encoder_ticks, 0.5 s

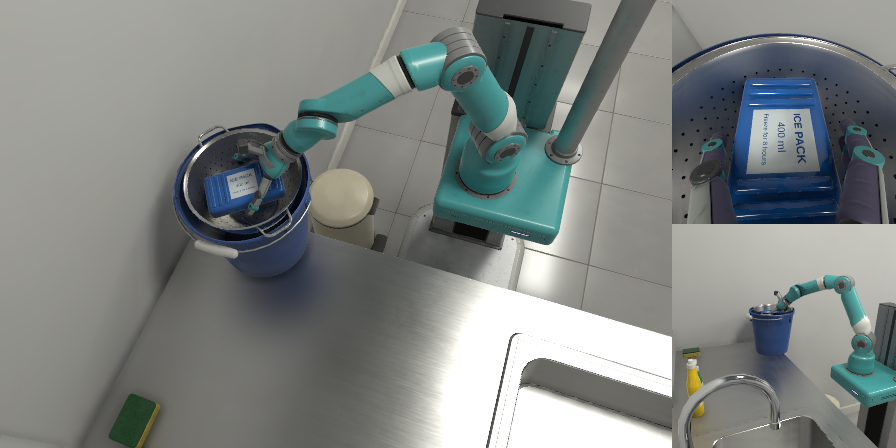R joints 55 19 91 -13 24 88, 376 -459 1153, 40 -64 -66, -82 -57 5, 106, tips 0 -65 121, 10 62 123, -10 63 123. Torso joints 581. Camera 837 -16 2074, -41 -22 -88, -34 94 -8
2669,2268,3084,1904,2323,3054,106,0,-65,121,10,62,123,-10,63,123,581

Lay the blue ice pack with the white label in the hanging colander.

2667,2173,3112,1896,2399,3021,106,0,-64,123,10,63,123,-10,62,123,581
